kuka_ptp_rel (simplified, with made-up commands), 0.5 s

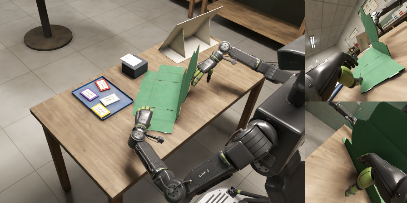R joints 50 40 -39 76 99 -77 -62, 534 -190 895, 4 23 -97, 17 96 23, 96, tips 15 -12 123, 21 106 124, 4 106 125, -13 107 121, -29 107 100. L joints 24 43 -26 83 120 -44 -77, 550 195 864, 38 -54 -75, -41 62 -66, 41, tips 15 -19 125, 21 -74 125, 4 -75 125, -12 -75 122, -27 -77 110. Torso joints 401. Base. Camera -135 913 1921, 49 -53 -69, -70 -71 5

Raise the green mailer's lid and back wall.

R: PTP_REL {A1 -3.92, A2 3.88, A3 3.22, A4 7.58, A5 3.36, A6 1.27, A7 2.50}
R: SET_little({little_x -0.2, little_y -1.9, little_z 1.7})
L: PTP_REL {A1 -0.09, A2 0.08, A3 0.02, A4 0.21, A5 -0.02, A6 0.10, A7 0.07}
L: GRIP(40.6)
